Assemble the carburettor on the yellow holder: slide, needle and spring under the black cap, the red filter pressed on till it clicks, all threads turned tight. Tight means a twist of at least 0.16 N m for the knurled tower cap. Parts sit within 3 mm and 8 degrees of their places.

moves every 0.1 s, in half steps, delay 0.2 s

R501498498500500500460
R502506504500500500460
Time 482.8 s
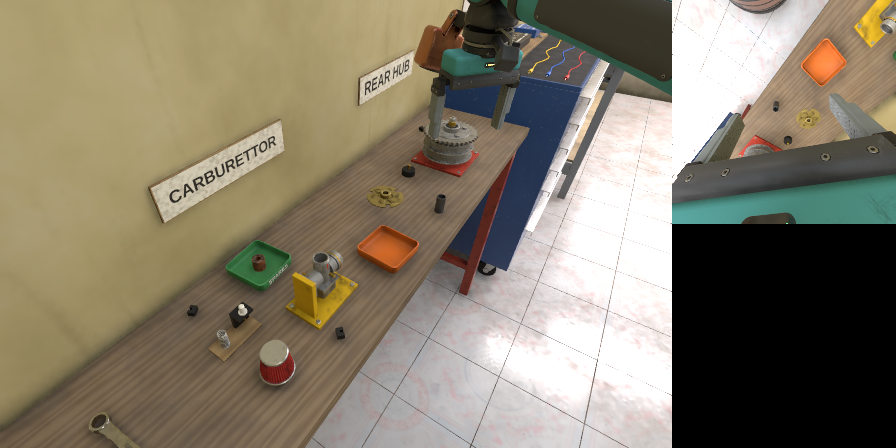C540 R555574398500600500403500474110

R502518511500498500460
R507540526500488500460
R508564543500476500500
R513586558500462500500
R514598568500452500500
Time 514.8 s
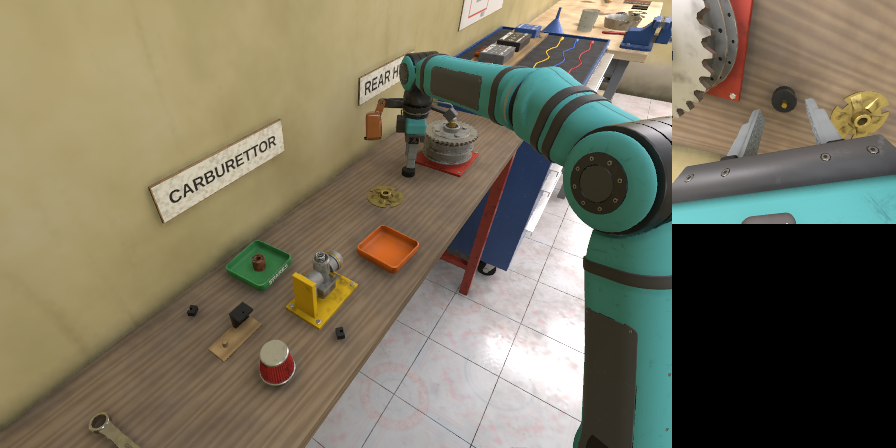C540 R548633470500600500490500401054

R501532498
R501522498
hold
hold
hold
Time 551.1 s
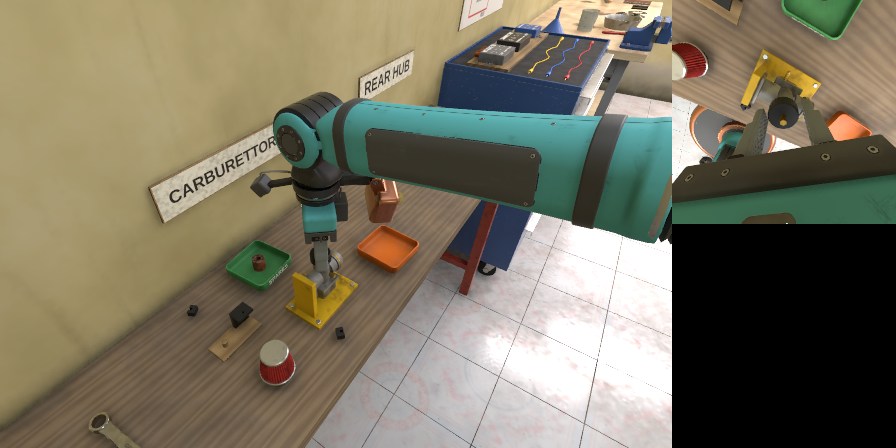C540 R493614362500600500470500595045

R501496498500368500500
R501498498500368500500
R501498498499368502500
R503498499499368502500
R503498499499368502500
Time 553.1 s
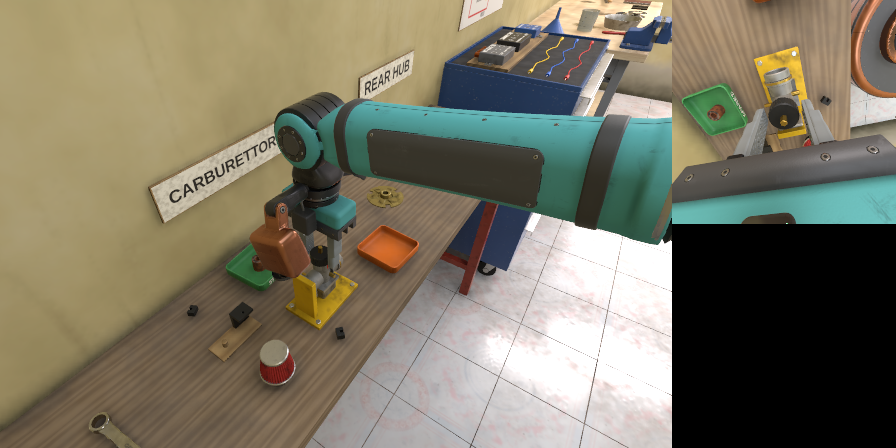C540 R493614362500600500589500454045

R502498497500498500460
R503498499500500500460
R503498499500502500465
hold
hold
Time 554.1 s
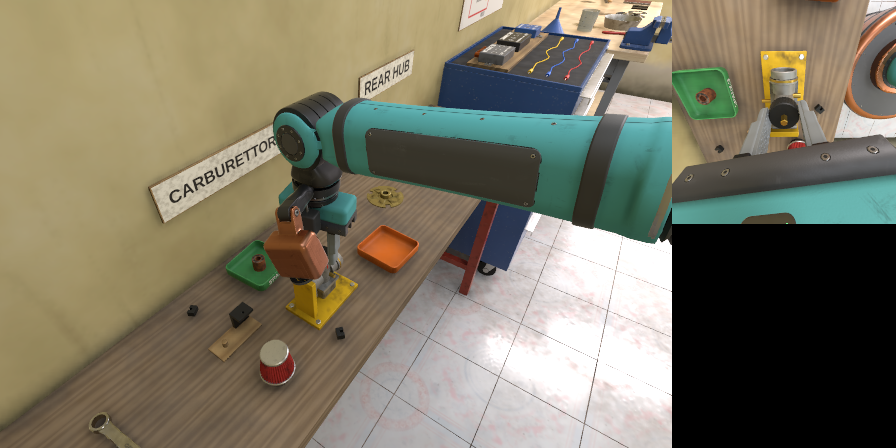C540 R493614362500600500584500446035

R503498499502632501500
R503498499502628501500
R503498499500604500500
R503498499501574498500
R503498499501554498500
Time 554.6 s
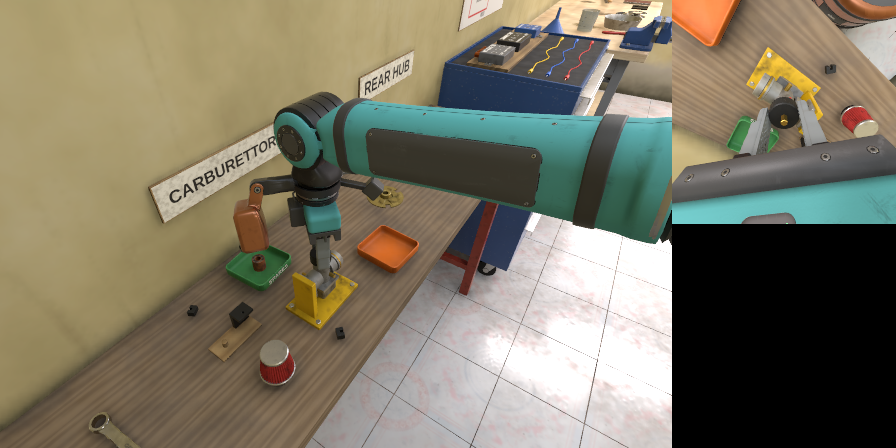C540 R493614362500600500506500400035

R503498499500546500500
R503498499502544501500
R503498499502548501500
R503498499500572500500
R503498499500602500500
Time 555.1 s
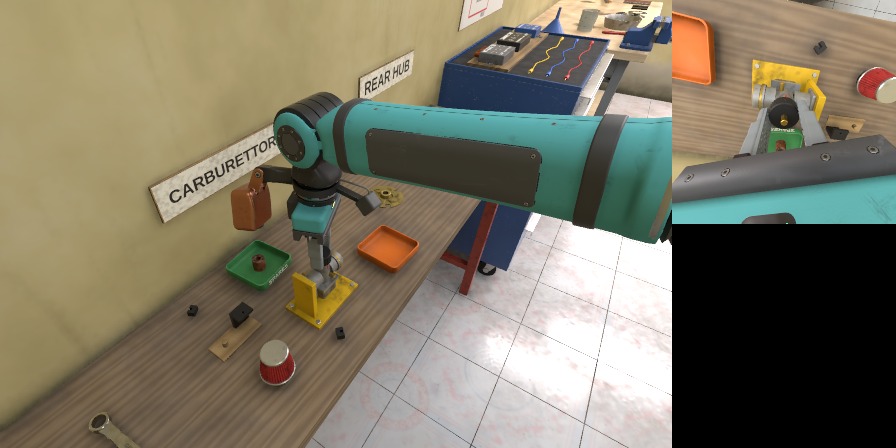C540 R493614362500600500469500405035

R503498499501622498500
R503498499503630499500
R503498499501632498500
R503498499501628498500
R503498499501604498500
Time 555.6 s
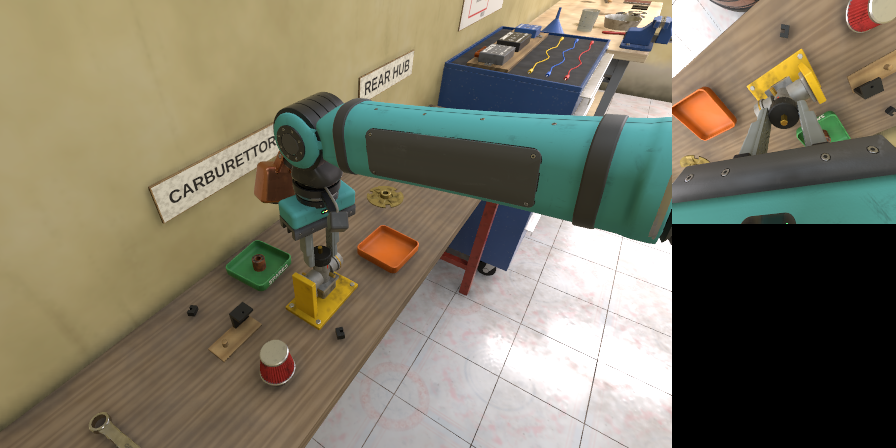C540 R493614362500600500408500460035

R504498500503574499500
R504498500501552498500
R504498500501546498500
R504498500501544498500
R504498500501548498500
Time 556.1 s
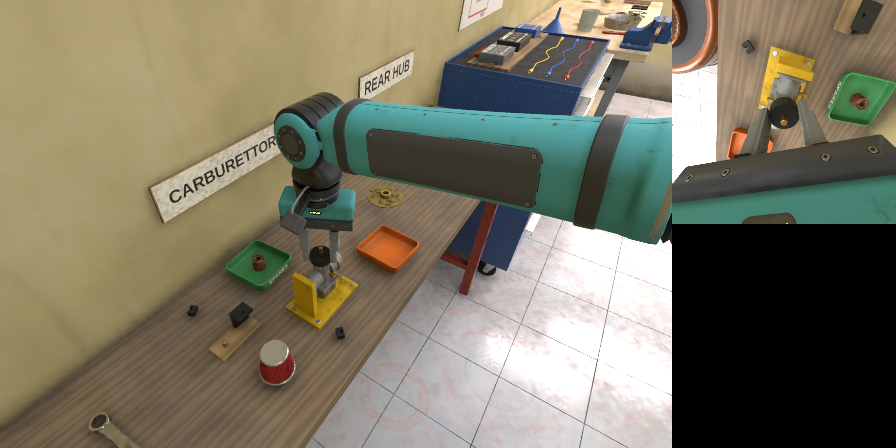C540 R493614362500600500402500518035

R504498500501572498500
R504498500501602498500
R504498500501624498500
R504498500501630498500
R504498500501632498500
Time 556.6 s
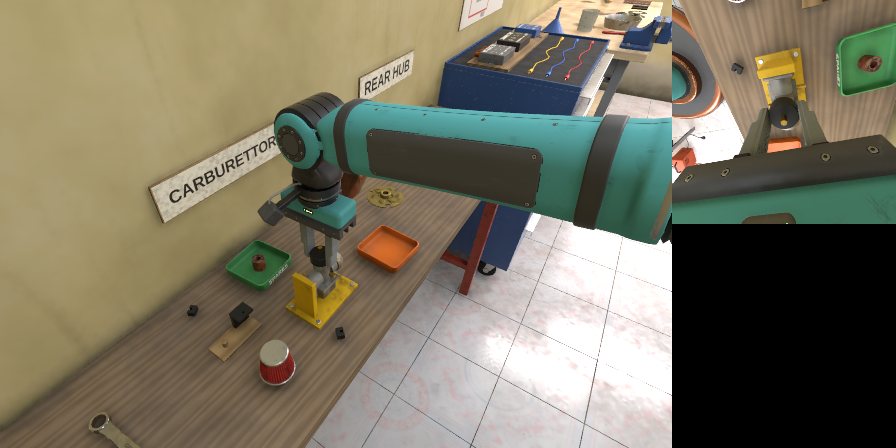C540 R493614362500600500429500571035

R504498500501628498500
R503498499500482500500
hold
hold
hold
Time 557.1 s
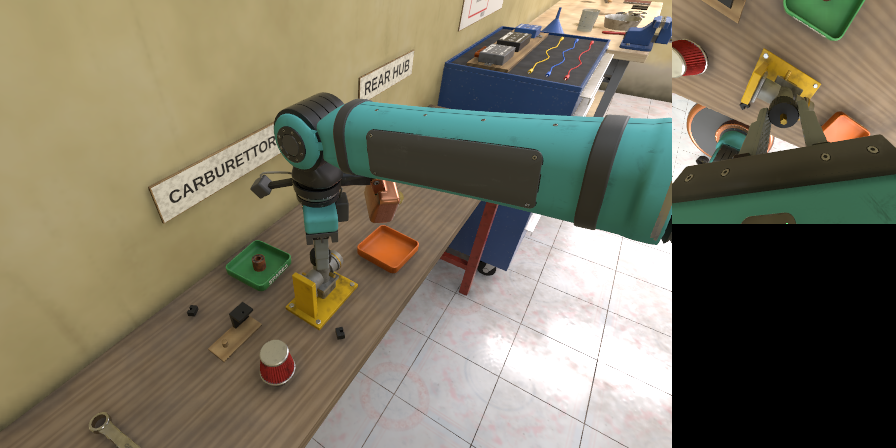C540 R493614362500600500472500596035

hold
R501498498499514502500
R501498498499530502500
R501498498500540500500
R501498498500538500500
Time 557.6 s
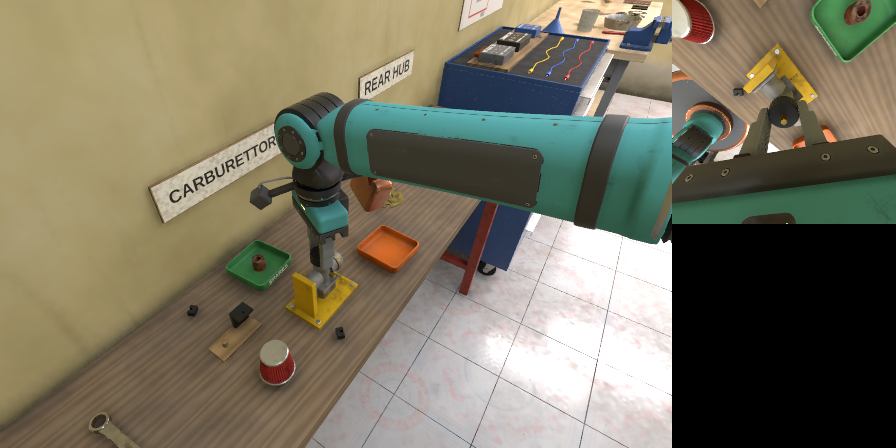C540 R493614362500600500460500592035

R501498498500526500500
hold
hold
hold
R499498497499502502510
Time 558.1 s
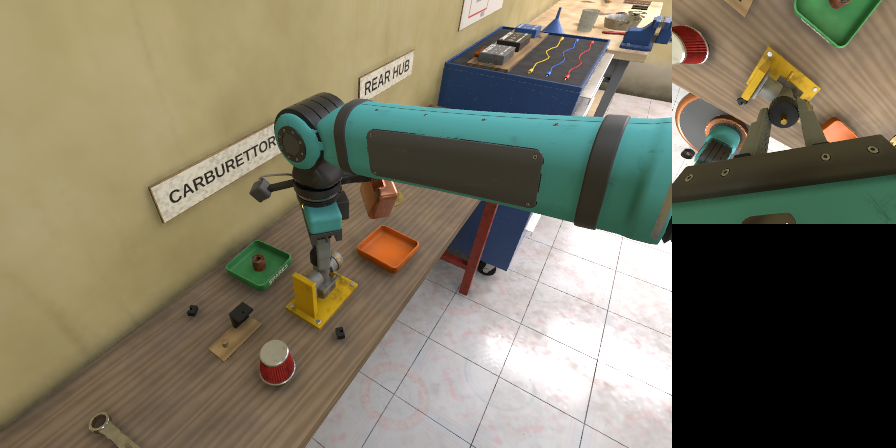C540 R493614362500600500476500597035

hold
hold
R503496499
R503494499
R503482499
R502466497501500498521
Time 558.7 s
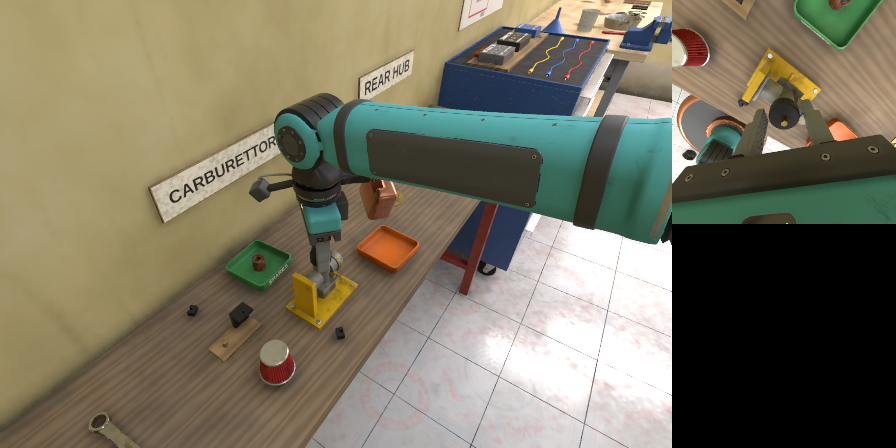C540 R493614362499600500477500597045

R501434491502498497500
R496414481504494490500
R484432454508484479500
R473470431511474467500
R464508415515466457500
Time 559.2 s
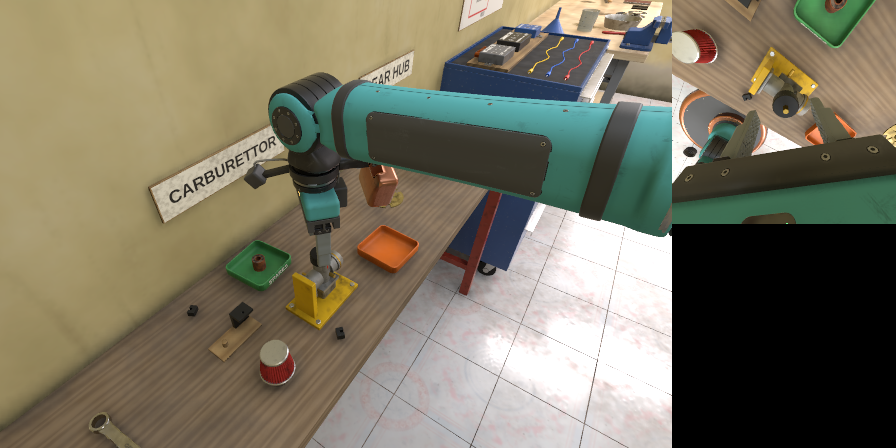C540 R492604360503600501475500597066

R461524412517464454500
R462528414522464455500
R462528414523464456500
R463528417527464458500
R460528418528464459500
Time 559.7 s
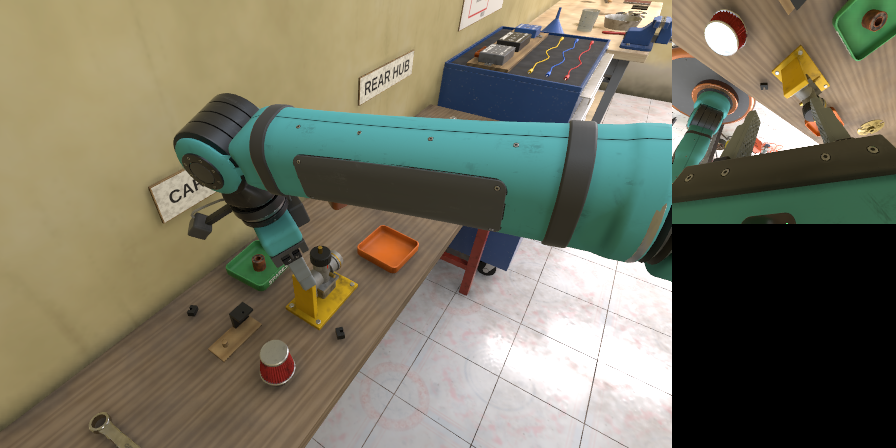C540 R484606343531593518452499588066

R459528419530464460500
R457526418531464463500
R456528420533466467500
R458526424534468469500
R469532440527474477500
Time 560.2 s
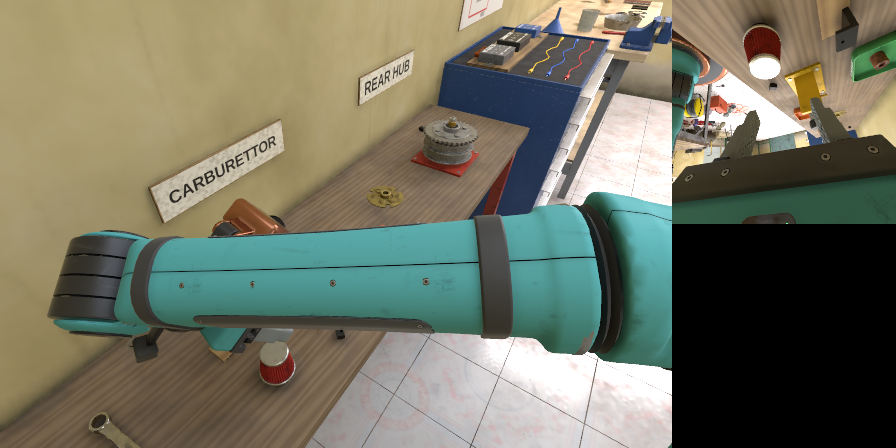C540 R475612326548574548430500571066

R484532462517482485500
R500530488509492494500
R510522506
R511512509
R508504505500500500500
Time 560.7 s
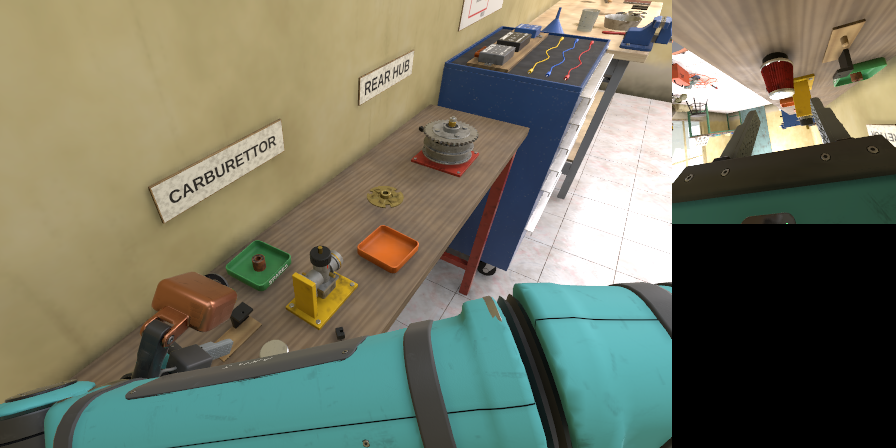C540 R470619317548558566420499559066

R504498500
hold
hold
R508502505
R513510513
R523518524
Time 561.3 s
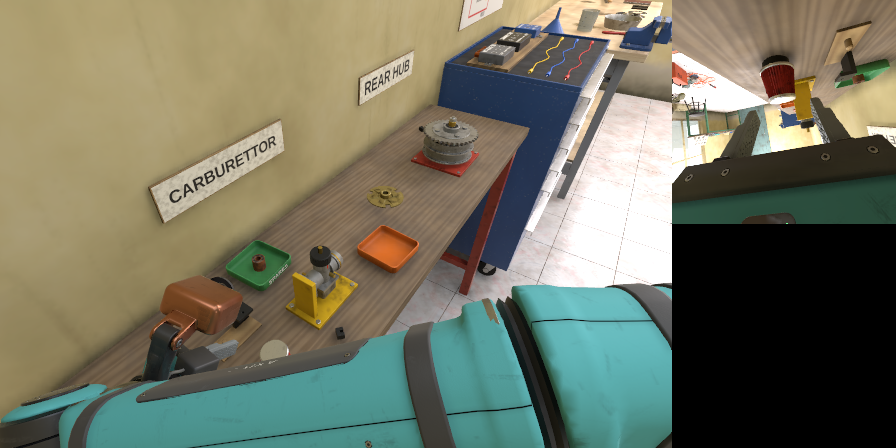C540 R471620318548557566420500559066

R527524532
R529526533
R527524529
R520518520
R515512514
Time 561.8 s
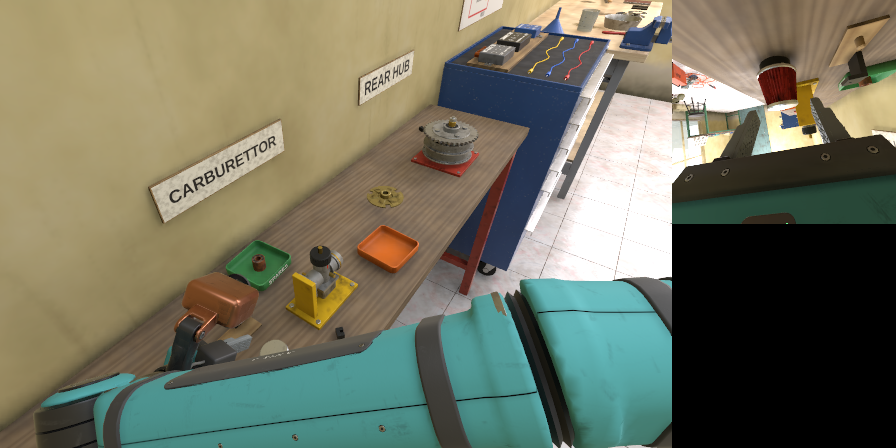C540 R475625323549557566420500560066

hold
hold
R503498499
R503498499500500500460
R503498499500500500460
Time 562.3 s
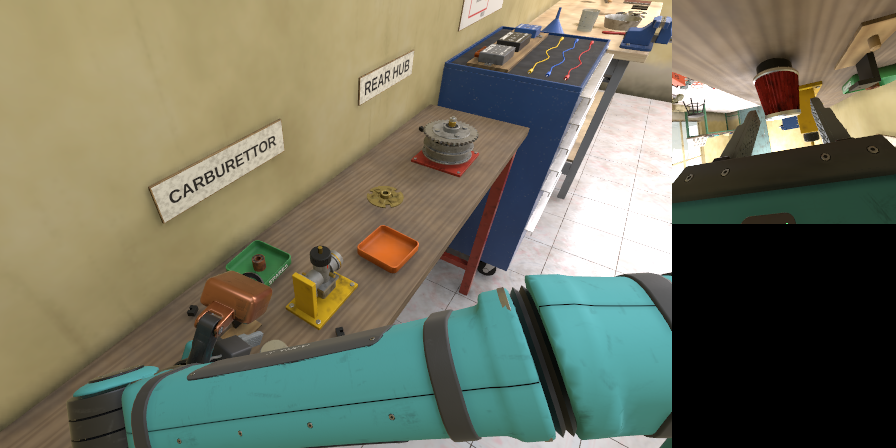C540 R477627326549557566420500560066

R503496499500500500460
R503496499500500500490
R504496498500500500490
R502498497500500500490
hold
R501498498
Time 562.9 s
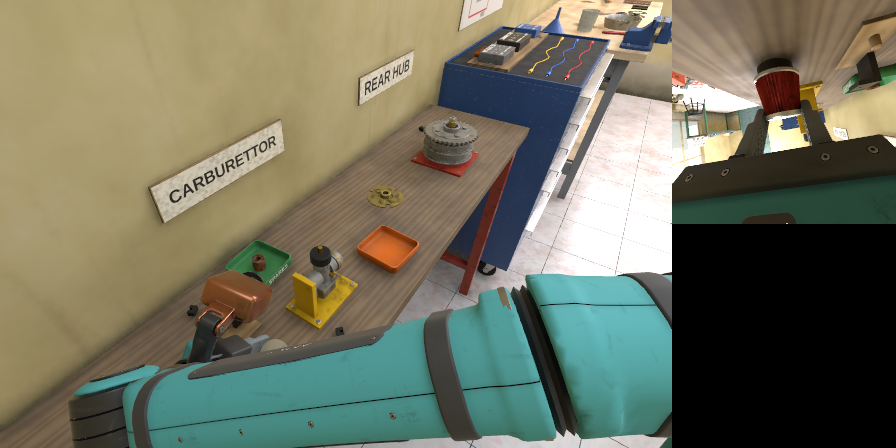C540 R477627326549557566420500560042

hold
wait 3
R503482499
R503462499
R503426499496500502500
R503396499491500506500
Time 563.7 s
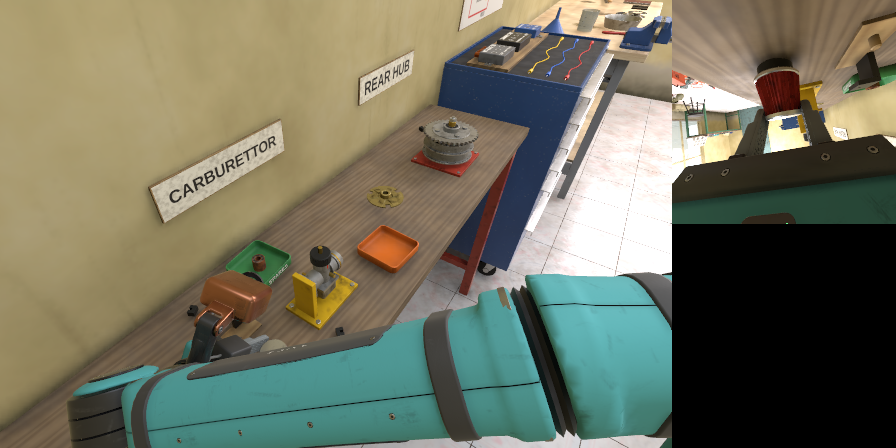C540 R477625326549557566420500559042

R505374503483500513500
R510368511477500518500
R521372530471500524500
R531386548466500528500
R543408570463500529500
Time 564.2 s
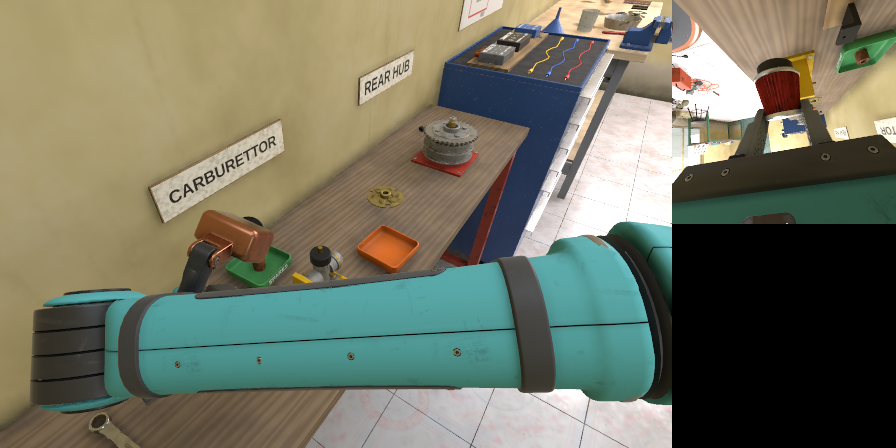C540 R478601328543570557420500560042

R554432586462500530500
R560458600463498529500
R566476606463498529500
R566492608463500529500
R566498608463500529500
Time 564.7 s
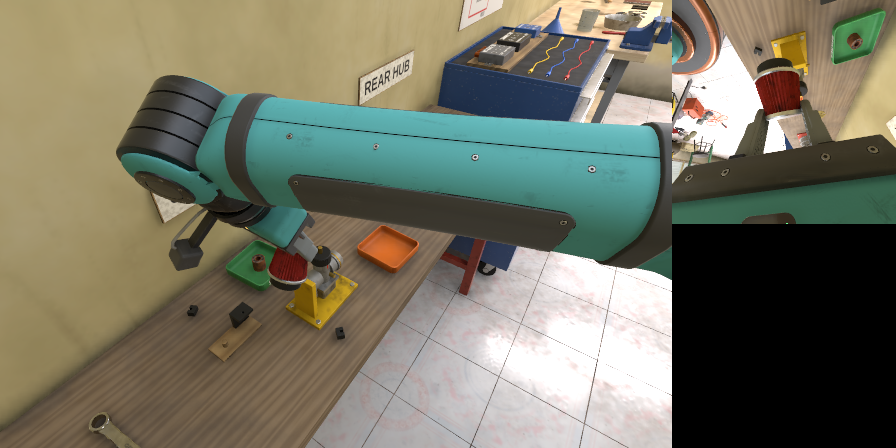C540 R489588346525591534419500559042

R568500609463500529500
R566502608463500529500
R568502609463500529500
R565502610463500529500
R566504608463500529500
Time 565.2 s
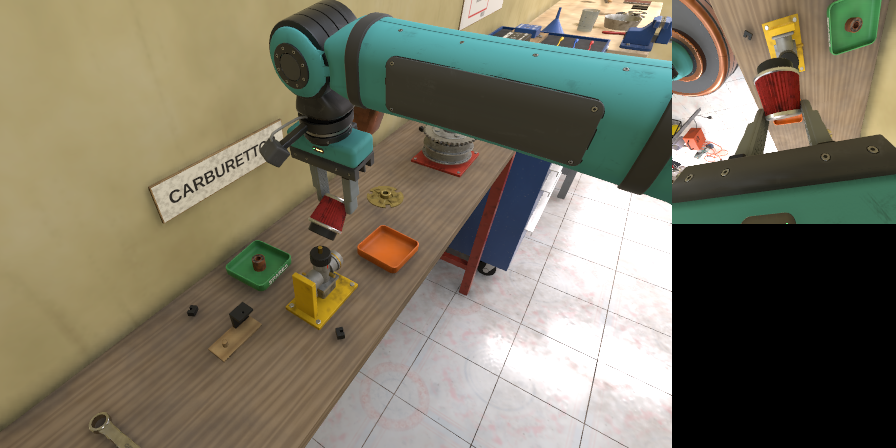C540 R503588370504600505419500559042

R565510607463500529500
R562530601461500528500
R552552590461500528500
R530584554461500528500
R505608515463500529500
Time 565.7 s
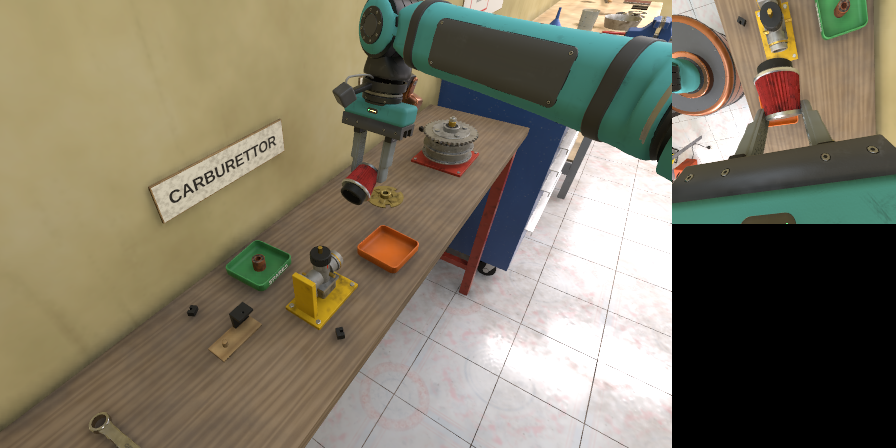C540 R516593393483596477419500559042

R483620478468500525500
R472620458473500521500
R470606455481500514500
R471586456489500507500
R477554462495500504500
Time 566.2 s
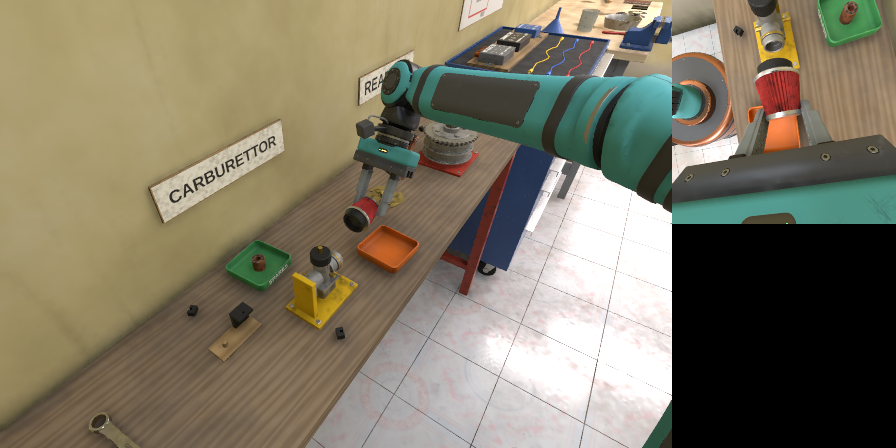C540 R513618391467583455419500559042

R480526468
hold
R495498490
hold
hold
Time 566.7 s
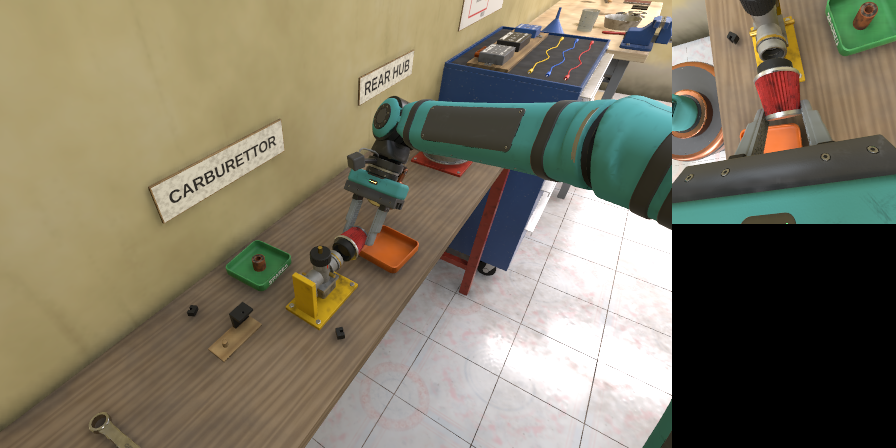C540 R509625385466582454419500559042

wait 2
R498498496
R495498492
R492498490
R493498489
R493498489
